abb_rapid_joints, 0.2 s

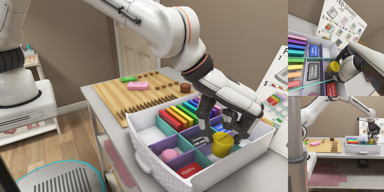R joints 56 42 75 16 35 -50, 544 -600 97, -2 -2 -100, 84 -55 0, 26, tips 21 34 176, 22 100 178, 9 63 90, -15 60 80, -31 60 72. Torso joints 482. Base. Camera 214 -832 406, 40 80 -45, 88 -47 -5
MoveAbsJ [55.9,41.8,74.8,15.5,35.5,-50.0], vmax, fine, tool0;
g_MoveTo 26.1;
Set_thumb [21.0,34.1,176.2];
Set_index [21.8,99.7,177.7];
Set_middle [9.0,63.3,89.6];
Set_ring [-14.6,60.0,79.9];
Set_little [-31.3,59.5,72.4];
Set_torso [481.8];
Set_base [0.0,0.0,0.0];

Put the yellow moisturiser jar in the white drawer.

MoveAbsJ [55.6,42.9,76.1,17.6,32.0,-50.6], vmax, fine, tool0;
g_MoveTo 11.0;
Set_thumb [22.2,48.7,173.2];
Set_index [22.8,86.2,174.8];
Set_middle [9.0,63.4,89.6];
Set_ring [-14.9,60.4,79.5];
Set_little [-30.4,58.8,72.5];
Set_base [0.0,0.1,0.0];
